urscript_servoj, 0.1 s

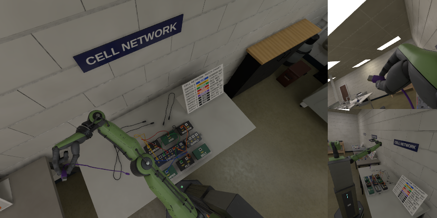R joints 23 108 17 95 170, 256 -650 1535, 63 77 -12, 66 -45 60, 3, tips 15 35 123, 16 60 125, 7 45 62, -10 44 56. Torso joints 735. Base. Camera 47 -392 2116, -31 -28 -91, -70 71 2
servoj([0.4054, 1.8815, 0.2904, 1.6534, 2.9661])
rq_move(248)
set_thumb([0.015, 0.035, 0.123])
set_index([0.016, 0.060, 0.125])
set_middle([0.007, 0.045, 0.062])
set_ring([-0.010, 0.044, 0.056])
set_torso([0.735])
set_base([0.000, 0.000, 0.0000])

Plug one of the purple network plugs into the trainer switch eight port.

rq_move(255)
set_thumb([0.017, 0.047, 0.120])
set_index([0.018, 0.048, 0.121])
set_base([0.000, 0.000, 0.0002])
